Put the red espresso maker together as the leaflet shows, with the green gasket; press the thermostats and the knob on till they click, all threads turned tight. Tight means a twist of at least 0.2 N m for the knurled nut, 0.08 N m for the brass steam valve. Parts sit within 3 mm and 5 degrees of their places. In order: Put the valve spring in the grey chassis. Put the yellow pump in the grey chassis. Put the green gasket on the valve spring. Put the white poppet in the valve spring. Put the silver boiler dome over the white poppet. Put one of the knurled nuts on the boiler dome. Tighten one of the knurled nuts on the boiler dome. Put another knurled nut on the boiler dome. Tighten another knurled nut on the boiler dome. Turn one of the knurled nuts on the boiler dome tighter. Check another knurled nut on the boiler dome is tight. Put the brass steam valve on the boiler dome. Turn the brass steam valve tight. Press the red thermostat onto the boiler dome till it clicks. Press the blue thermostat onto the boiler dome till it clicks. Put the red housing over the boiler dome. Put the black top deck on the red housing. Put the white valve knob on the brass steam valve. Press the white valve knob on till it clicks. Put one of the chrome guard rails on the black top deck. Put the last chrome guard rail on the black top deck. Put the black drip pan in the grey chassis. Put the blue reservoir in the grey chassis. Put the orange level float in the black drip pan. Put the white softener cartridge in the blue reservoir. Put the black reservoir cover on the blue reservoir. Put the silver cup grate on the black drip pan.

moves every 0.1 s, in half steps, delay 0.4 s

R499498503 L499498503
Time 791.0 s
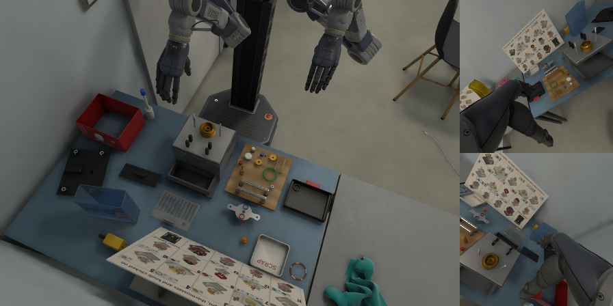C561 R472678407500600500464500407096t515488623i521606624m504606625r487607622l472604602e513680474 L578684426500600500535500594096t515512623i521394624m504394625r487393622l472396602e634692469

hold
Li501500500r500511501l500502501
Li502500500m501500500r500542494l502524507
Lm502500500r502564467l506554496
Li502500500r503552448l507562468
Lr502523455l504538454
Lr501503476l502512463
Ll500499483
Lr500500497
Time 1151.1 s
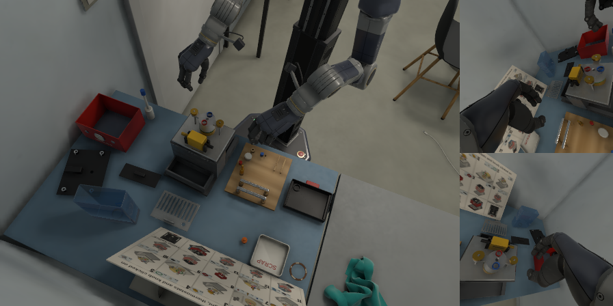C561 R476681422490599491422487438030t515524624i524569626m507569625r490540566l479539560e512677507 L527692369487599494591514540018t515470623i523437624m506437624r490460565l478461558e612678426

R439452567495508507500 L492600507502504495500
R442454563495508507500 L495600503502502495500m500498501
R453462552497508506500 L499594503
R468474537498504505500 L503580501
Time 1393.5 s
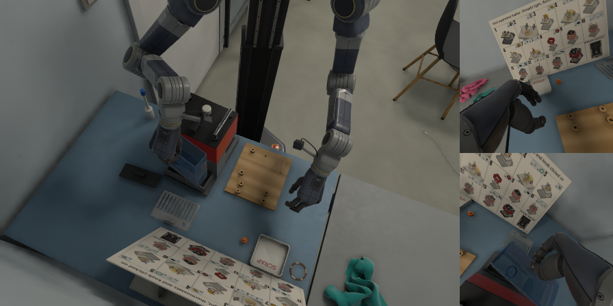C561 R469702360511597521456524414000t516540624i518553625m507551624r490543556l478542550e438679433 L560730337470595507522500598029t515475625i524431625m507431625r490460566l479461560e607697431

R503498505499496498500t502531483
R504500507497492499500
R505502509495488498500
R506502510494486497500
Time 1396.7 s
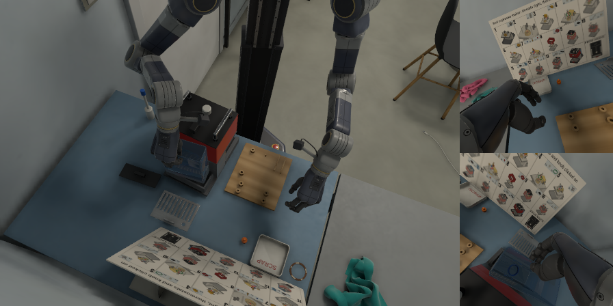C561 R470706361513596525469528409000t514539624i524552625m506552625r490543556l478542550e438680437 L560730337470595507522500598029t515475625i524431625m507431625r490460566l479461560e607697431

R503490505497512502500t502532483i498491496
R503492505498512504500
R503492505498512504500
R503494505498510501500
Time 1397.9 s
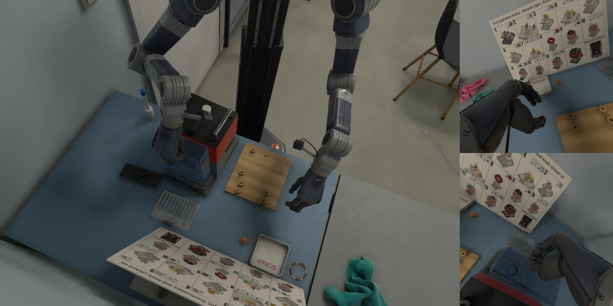C561 R471704362514597519455523414000t514539624i524552625m506552625r490543556l478542550e440681437 L560730337470595507522500598029t515475625i524431625m507431625r490460566l479461560e607697431

R501498502503500501500
R500500500506500499500
R501502497508502498500
R501502497511502499500
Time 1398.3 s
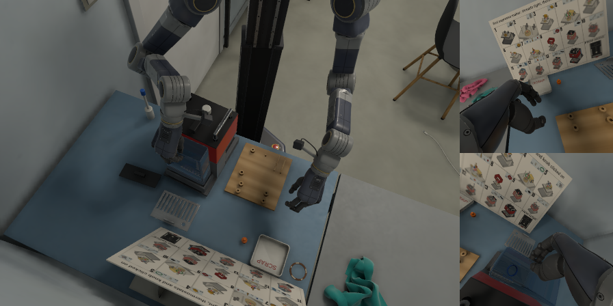C561 R471704362513597519455523414000t514539624i524552625m506552625r490543556l478542550e440681437 L560730337470595507522500598029t515475625i524431625m507431625r490460566l479461560e607697431

R499504498512502498500
R500504500510500497500
R500506500
R500508500502500499500
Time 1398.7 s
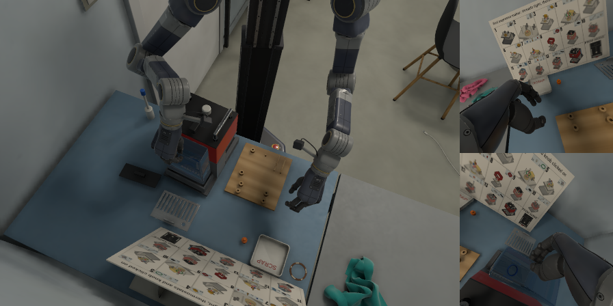C561 R471705361514596524455528415000t514539624i524552625m506552625r490543556l478542550e440680433 L560730337470595507522500598029t515475625i524431625m507431625r490460566l479461560e607697431

R501508502
R500506500t504532483
R498504497
R497502495
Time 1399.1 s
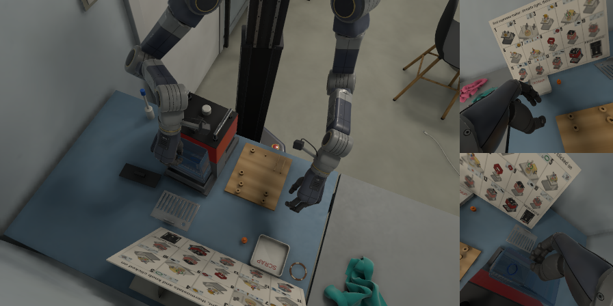C561 R470707361516594529455533417000t514539624i524552625m506552625r490543556l478542550e440680432 L560730337470595507522500598029t515475625i524431625m507431625r490460566l479461560e607697431

R496500493
R498498492
R498496492
R496496493
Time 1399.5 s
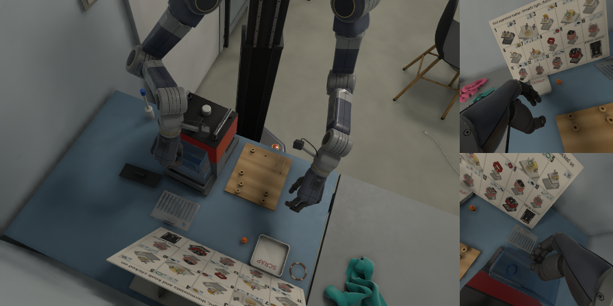C561 R470708360516594529455533417000t514539624i524552625m506552625r490543556l478542550e440680432 L560730337470595507522500598029t515475625i524431625m507431625r490460566l479461560e607697431

R496498493e493490492
R497498495e493492492
R499500498499500503500e496498498
R503502505497500502500
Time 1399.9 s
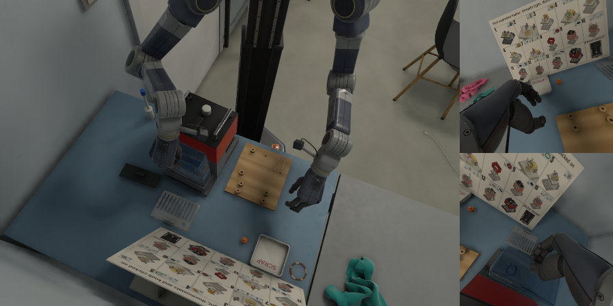C561 R469708358516594529455533417000t515539624i524552625m506552625r490543556l478542550e440679430 L560730337470595507522500598029t515475625i524431625m507431625r490460566l479461560e607697431

R506502510495502503500
R504502511495502503500
R506502510497500502500
R506504510497500502500
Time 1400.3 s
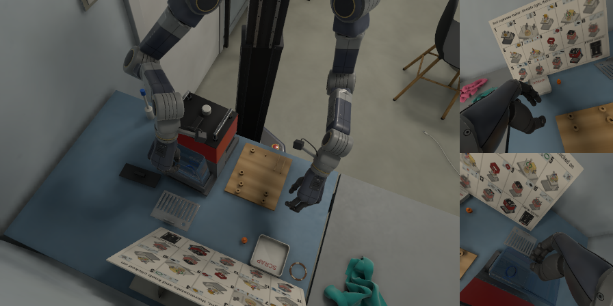C561 R468709357515595528455532417000t515540624i524552625m506552625r490543556l478542550e439679431 L560730337470595507522500598029t515475625i524431625m507431625r490460566l479461560e607697431

R506504510497500502500
R506504510497500502500
R504502511
R506504510498500501500
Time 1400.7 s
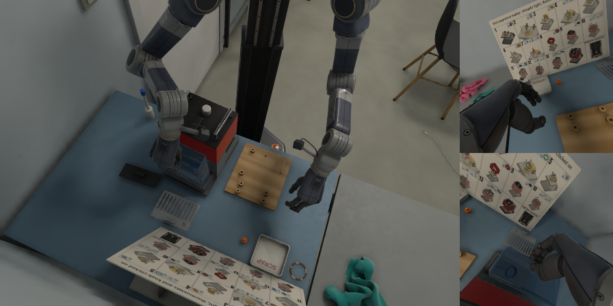C561 R469710358514596525454529416000t515540624i524552625m506552625r490543556l478542550e441681434 L560730337470595507522500598029t515475625i524431625m507431625r490460566l479461560e607697431

R506504510497500502500
R506504510497500502500
R504502511497500502500t505532483i497490496
R504504511
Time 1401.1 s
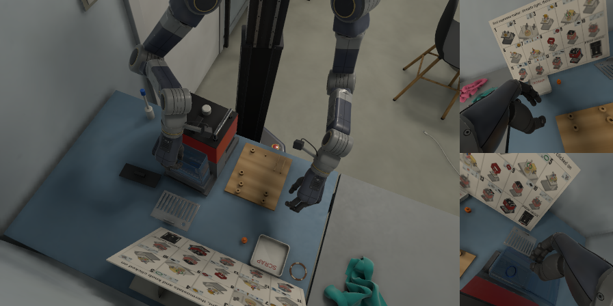C561 R470712360512597523453526415000t515540624i524552625m506552625r490543556l478542550e442683437 L560730337470595507522500598029t515475625i524431625m507431625r490460566l479461560e607697431

R505506509498500501500
R504506507
R502506503
R502508503
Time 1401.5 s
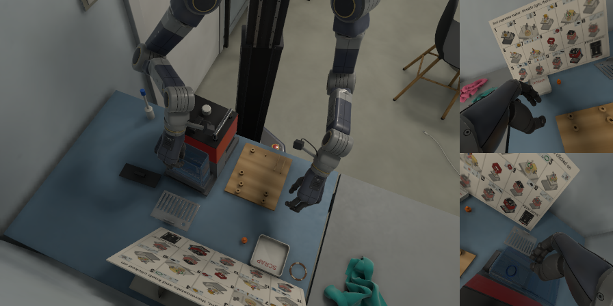C561 R471713362511597520453523415000t515540624i524552625m506552625r490543556l478542550e443684440 L560730337470595507522500598029t515475625i524431625m507431625r490460566l479461560e607697431

R500508504
R499506503
hold
R502496503
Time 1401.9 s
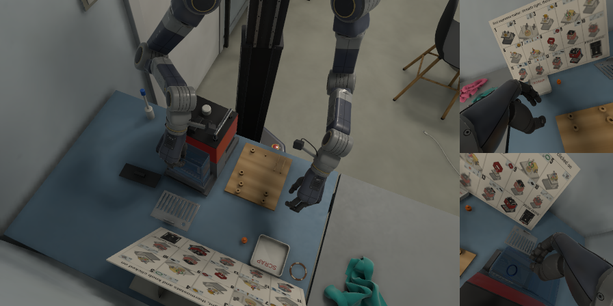C561 R471715363511598519453522415000t515539624i524552625m506552625r490543556l478542550e444685442 L560730337470595507522500598029t515475625i524431625m507431625r490460566l479461560e607697431

hold
hold
R501498502
hold
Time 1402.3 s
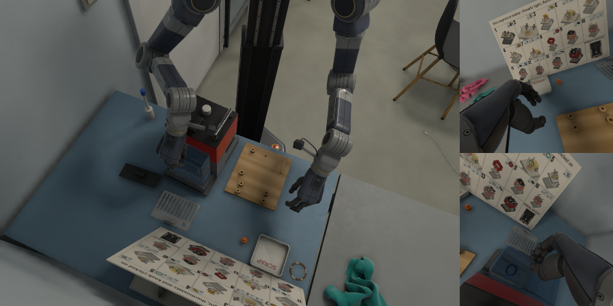C561 R471716363511598519453522415000t515539624i524552625m506552625r490543556l478542550e445685443 L560730337470595507522500598029t515475625i524431625m507431625r490460566l479461560e607697431

hold
R501500502t502519492i498494497m499491495
R501500502500500500500t500502500i500499500m500499500
Rt500499500i500502500m500501500
Rt500498500i500503500m500503500
Rt500498499i500504500m500504500
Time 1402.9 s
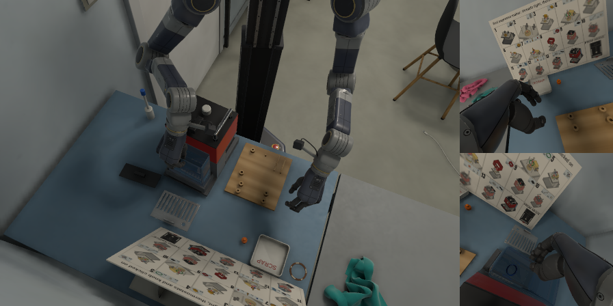C561 R471716363511598519453522415000t515539624i524552625m506552625r490543556l478542550e445685443 L560730337470595507522500598029t515475625i524431625m507431625r490460566l479461560e607697431

Rt500495499i500507500m500508500r500499502l500499501
Rt500494500i500507501r500498504l500499503
Rt500496500r500496505l501498506
Rt500499501r500498506l500500504
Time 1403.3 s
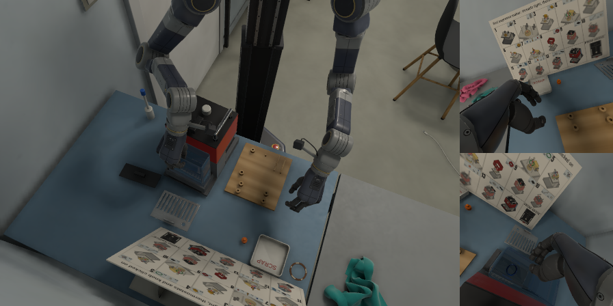C561 R471716363511598519453522415005t515535624i524555625m506556625r490543556l478542550e445685443 L560730337470595507522500598029t515475625i524431625m507431625r490460566l479461560e607697431

Rr500500504l500500502
Ri499500500r500501503l500500502
Rr500500502
R501492502r500500502
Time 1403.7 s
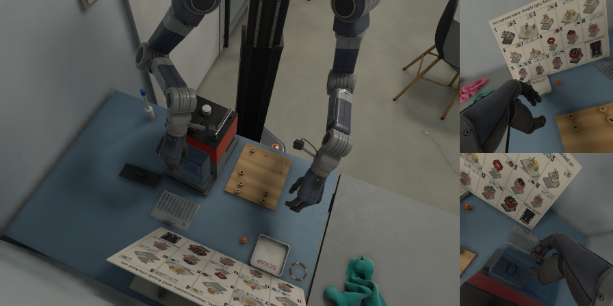C561 R471716363511598519453522415016t515531624i524561626m506561625r490540562l478540556e445685443 L560730337470595507522500598029t515475625i524431625m507431625r490460566l479461560e607697431

R501482502r500500502l500500502
R502474503
R502466503
R501466502l501499501
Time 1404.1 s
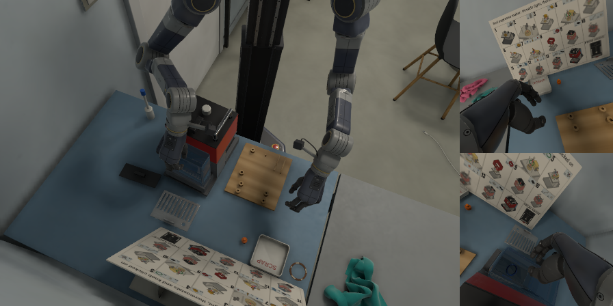C561 R471715363511598519453522415015t515531625i523561626m506561625r490540564l478540557e444685442 L560730337470595507522500598029t515475625i524431625m507431625r490460566l479461560e607697431

R501472502
R499482503
R501492502
hold
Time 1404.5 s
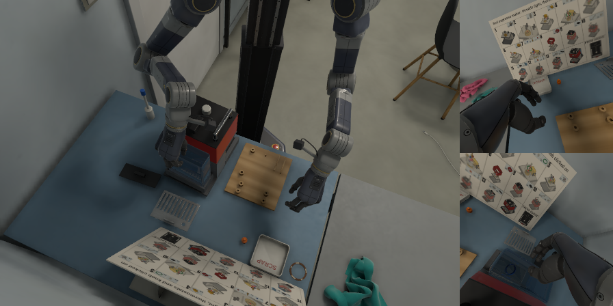C561 R471709363511598519453522415015t515531625i523561626m506561625r490541566l478540559e443684439 L560730337470595507522500598029t515475625i524431625m507431625r490460566l479461560e607697431

hold
hold
Li500499501
Lt499506501i499491502m499507495
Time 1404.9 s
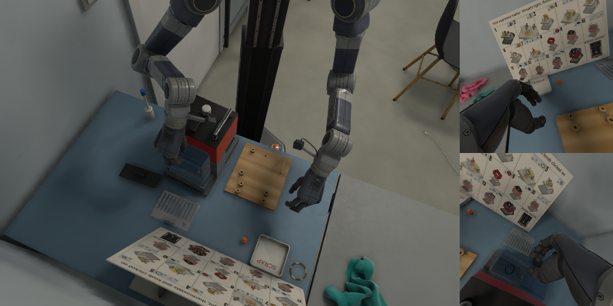C561 R471707363511598519453522415015t515531625i523561626m506561625r490540566l479539559e442683438 L560730337470595507522500598029t515475625i524431625m507431625r490460566l479461560e607697431

Lt500519502i497478502m498520480
Lt500530500i494470499m499524463
Lt500530497i493473496m501516462
Lt500520496m501506470
Li497493498m501501488
Lm500501494
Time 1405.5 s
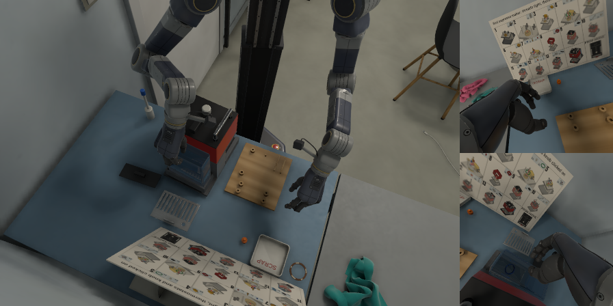C561 R471707363511598519453522415015t515531625i523561626m506561625r490540566l479539559e442683438 L560730337470595507522500598053t515498626i519405627m505454597r490460566l479461560e607697431

Lm500500497
hold
R503488498498500501500 L495498498501498502500t500487502i500507502
R509470488497498502500 L483496491500490504500t500483502i500512502
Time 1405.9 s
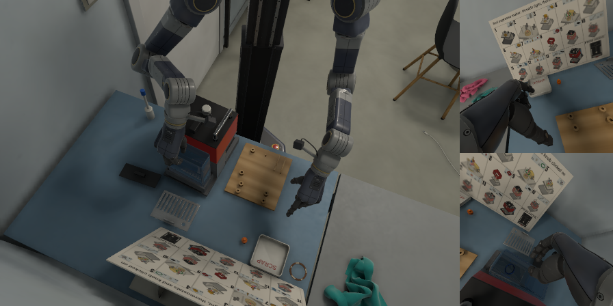C561 R471707363511598519453522415015t515531625i523561626m506561625r490540566l479539559e442683438 L560730337470595507522500598072t515512623i515394624m506457576r490460566l479461560e607697431

R516452472493496504500e484476447 L470502483500482509500t500484501i500511501
R524442457491496505500e484466427 L456516475502478512500t500489500i500512500
R529438446491496505500e490462418 L448526470501474513500t500489500i500511500
R532438443490494503500e497458419 L446528469499470514500t500486500i500512500
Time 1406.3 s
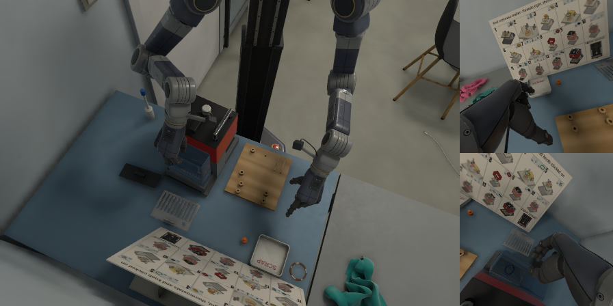C561 R472704361510598518453521414015t515531625i523561626m506561625r490540566l479539559e442682435 L558729336468595506519500598059t515502625i515401625m506457574r490460566l479461560e607697430

R533436445489494504500 L446528471497470515500t500488500i500511500
R531436446489494504500 L447530472497470515500t500490500i500511500
R531436446489494504500 L447530472497470515500t500491500i500512500
R529438446489494504500 L446530471497470515500t500491500i500512500
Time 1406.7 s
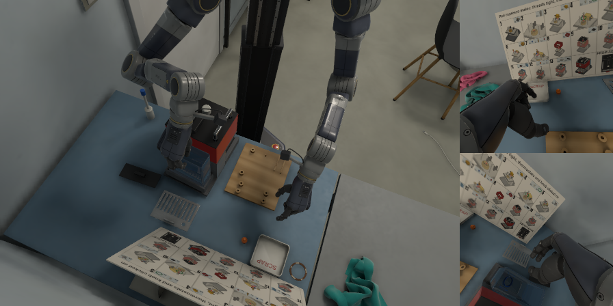C561 R478691350506599512456513411015t515531625i523561626m506561625r490540566l479539559e439674418 L547734329458591500499500600036t515487625i515416626m506457574r490460566l479461560e606696424

R528444452489496504500 L449534471495472515500t500499499i500504499
R522456462491496505500 L456538475494472513500t501491498i501511498m500500498r500500498l500500499
R515472478495498503500e506474474 L466536485494478510500t500499500i500502500m500499500r500500499l500499500
R508486493 L484528495497488506500t501491498i501509498m500500499r500500499l500500499
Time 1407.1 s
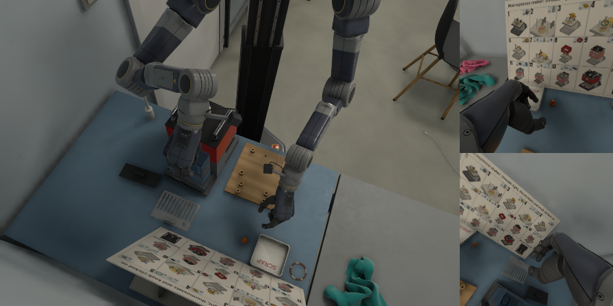C561 R484677337502600504460504409015t515531625i523561626m506561625r490540566l479539559e442664402 L535741321449586489477499597017t515475625i515430626m506457574r490460566l479461560e601695417

L498518501t500502501i499499501m500500501r500500501l500500501
Lt500496499i500504499l500501500
L502500503t499503501i499497501m500500501l500500501
R501500502
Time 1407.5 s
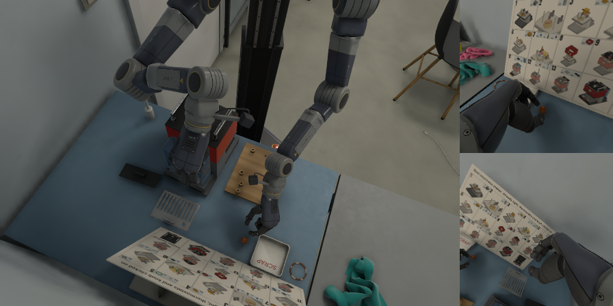C561 R488670330500600500461500408015t515531625i523561626m506561625r490540566l479539559e444658396 L527749317445581478463500593009t515470624i516437625m506456573r490460565l479461559e594694413

hold
hold
hold
L499506489
L493514476
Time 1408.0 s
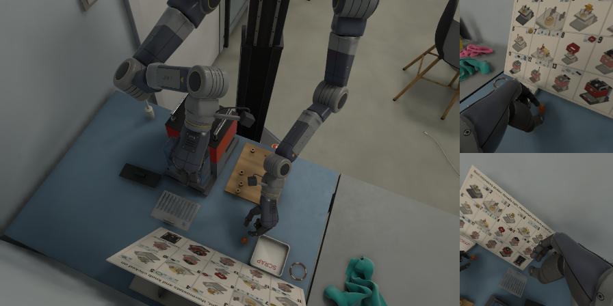C561 R488670330500600500461500408015t515531625i523561626m506561625r490540566l479539559e444658396 L527750317446581478462500593009t515470624i515436625m506457574r490460566l478461560e594694413

L490522471
L491528473
L496528484
L501522497
L502512503
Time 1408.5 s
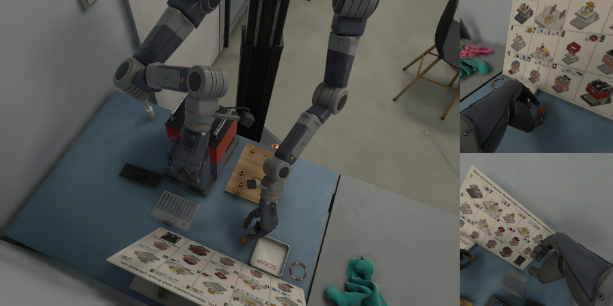C561 R488670330500600500461500408015t515531625i523561626m506561625r490540566l479539559e444658396 L526753313445581478462500593009t515471624i515436625m506457574r490460566l478461560e591691408

hold
hold
hold
hold
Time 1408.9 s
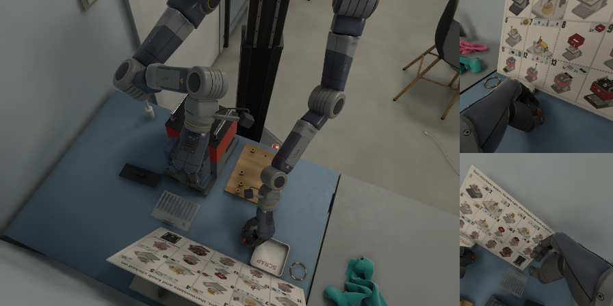C561 R487670330500600500461500408015t515531625i523561626m506561625r490540566l479539559e444658396 L525759310446581478462500593009t515471624i515436625m506457574r490460566l478461560e587689404

Lt500495500i500504500
hold
Lt500495500i500504500
Lt500496500i500504500
Lt500496500i500504500
Lt500496500i501504500
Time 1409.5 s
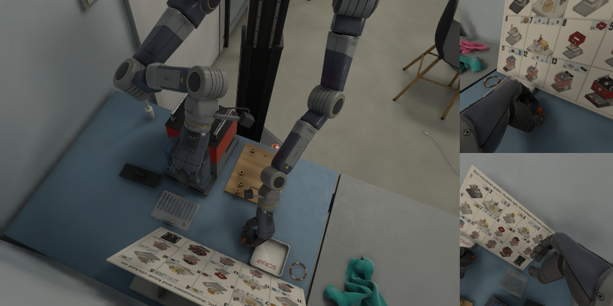C561 R487670330500600500461500408015t515531625i523561626m506561625r490540566l479539559e444658396 L525759310446581478462500593007t515469624i515438625m506457574r490460566l478461560e587689404

Lt500498500
Lt500496499i500504499l501500499
Lt501492497i501508497m500500497r500500497l501500497
Lt501489496i502511496
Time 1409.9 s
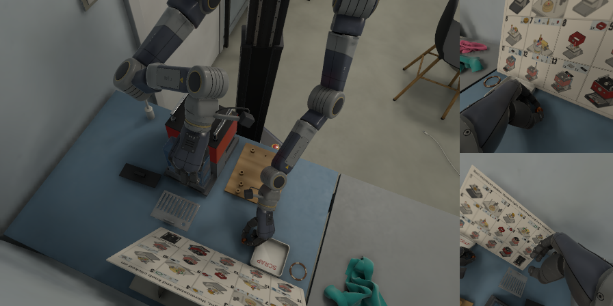C561 R487670330500600500461500408015t515531625i523561626m506561625r490540566l479539559e444658396 L525759310446581478462500593000t515464624i516442626m506457574r490460566l478461560e587689404

Lm500500497r500500497
Lt501489496i502511496m500500497r500500497l501500497
Lm500500497
Lm500500497r500500497
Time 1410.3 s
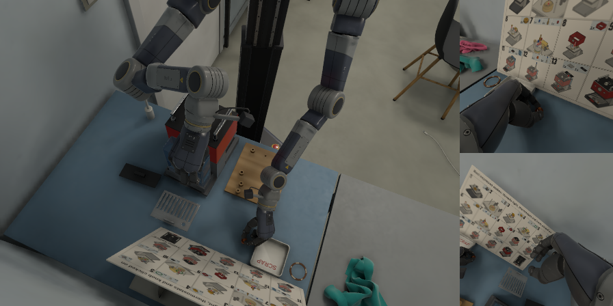C561 R487670330500600500461500408015t515531625i523561626m506561625r490540566l479539559e444658396 L525759310446581478462500593000t515463624i516443625m506456572r490460564l479461558e587689404

Lm500500497r500500497l500500498
L501498502e503494489
Lm500500497r500499497l500500498e509490483
hold
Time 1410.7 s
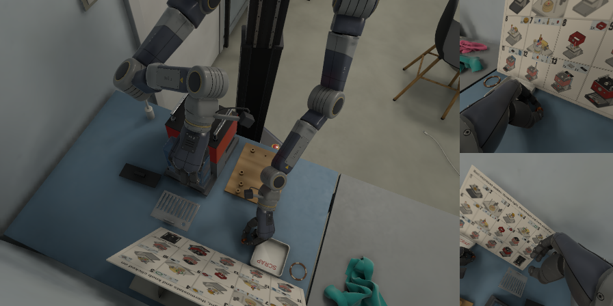C561 R487670330500600500461500408015t515531625i523561626m506561625r490540566l479539559e444658396 L525759310446581478462500593000t515462624i517443625m506456569r490460561l479461555e587689404

Lm500500497l500499498e510490481
hold
Lm500499498r499499499l500499499
hold
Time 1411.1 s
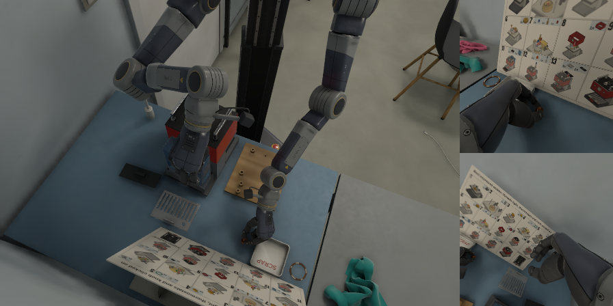C561 R487670330500600500461500408015t515531625i523561626m506561625r490540566l479539559e444658396 L525759310446581478462500593000t515462624i517443625m506456565r490460558l479461553e589688403

hold
L502472503r500498499l500499500
L504444507
L510420513501496497500e537508513
L515404519499490498500e534510520
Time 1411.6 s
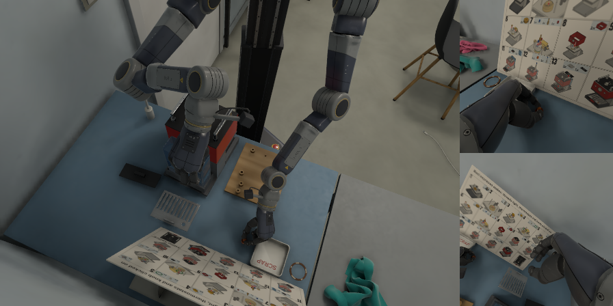C561 R487670330500600500461500408015t515531625i523561626m506561625r490540566l479539559e444658396 L525759310446581478462500593000t515462624i517443625m506455563r490459557l478459551e590687401

L526402529500486500500e529514532
L535406538500486500500
L542412545500486500500
L547416549500486500500
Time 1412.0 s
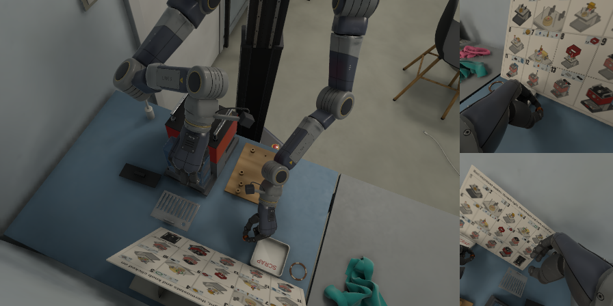C561 R488670330500600500461500408015t515531625i523561626m506561625r490540566l479539559e444658396 L527742312447581475459501591000t515462624i517443625m506455563r490457556l478459551e597690405

L550418552500486500500
L553420553500486500500
L551420554500486500500
L550420552500486500500
